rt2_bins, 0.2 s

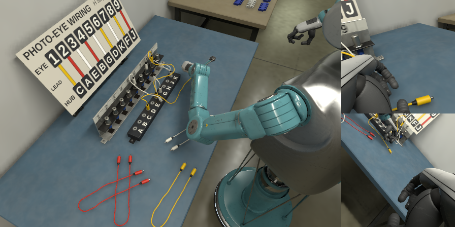R 387 -320 192, 0 0 -100, 70 72 0, 14, tips 17 26 106, 17 67 108, 6 44 74. L 603 112 43, 22 -53 -82, -92 -39 0, 13, tips 18 -27 106, 17 -67 108, 7 -43 74. Base. Camera -137 666 909, 52 -29 -80, -49 -87 0

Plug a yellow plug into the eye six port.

0 128 128 128 128 128 128 218 128 128 128 128 128 128 128 128 128 134 114 116 128 128 117 220 128 128 128 128 128 128 128 128 128 128 128 128
